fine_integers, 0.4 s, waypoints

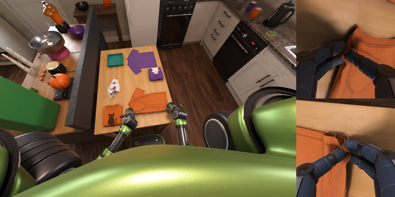R 374 -239 29, 24 0 -97, -95 -18 -24, 0, tips 0 -6 142, 12 6 144, -12 7 144. L 375 96 28, 24 0 -97, 96 14 24, 0, tips 0 6 142, 12 -7 144, -12 -8 145. Base. Camera 92 -9 892, 43 -6 -90, -15 -99 0
37380,-23950,2853,-22860,19045,-2826,0,0,-559,14153,1151,633,14368,-1151,713,14416,37452,9593,2835,19318,22244,2367,0,0,570,14181,1152,-715,14433,-1151,-770,14454,0,0,0

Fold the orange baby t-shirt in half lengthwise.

37513,-23973,2809,-22865,19047,-2817,0,0,1380,12980,1151,-884,13597,-1152,-984,13542,37495,9576,2801,19321,22255,2360,0,0,-1407,12967,1152,1057,13540,-1151,1005,13560,13,-12,-2
